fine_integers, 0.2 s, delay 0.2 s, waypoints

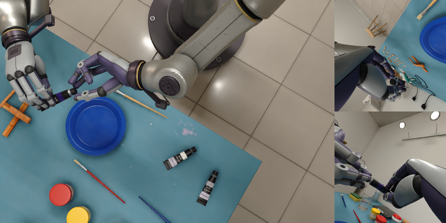R 766 29 938, 36 79 -50, 35 38 86, 3, tips 17 39 137, 23 59 138, 6 57 137, -12 54 133. L 703 69 945, 88 -44 -16, 46 77 44, 27, tips 17 -30 137, 24 -73 138, 5 -73 138, -11 -30 88. Camera 716 345 1683, -13 -10 -99, -61 79 0
76627,2948,93824,7568,24927,14936,255,1676,3901,13651,2307,5877,13790,550,5735,13723,-1204,5405,13343,70251,6931,94482,7694,15539,-44,2693,1662,-2983,13655,2446,-7346,13774,550,-7306,13754,-1087,-3045,8817

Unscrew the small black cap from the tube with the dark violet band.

76651,2872,93819,7574,24925,14934,0,1785,6400,12652,2206,4071,12982,550,5428,13589,-1125,5009,13158,70483,7037,94485,11197,13575,3303,2675,1672,-2965,13652,2446,-7446,13770,550,-7309,13744,-1086,-3116,8739
